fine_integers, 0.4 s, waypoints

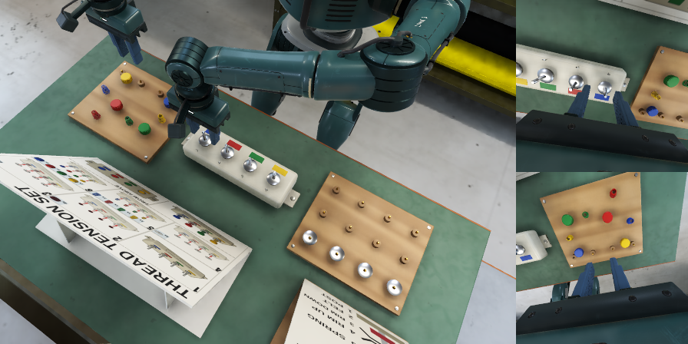R 404 -293 149, 0 0 -100, 1 -100 0, 30. L 455 -64 90, -1 0 -100, 1 -100 0, 42. Base. Camera 734 225 706, -38 -21 -90, -53 85 3
40408,-29254,14888,31399,138,-1,2973,45463,-6375,9047,31394,84,-130,4249,0,0,0

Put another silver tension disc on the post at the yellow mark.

40404,-29208,14916,31394,138,-1,2973,47082,1381,11061,31396,100,-136,4249,-20,-11,1
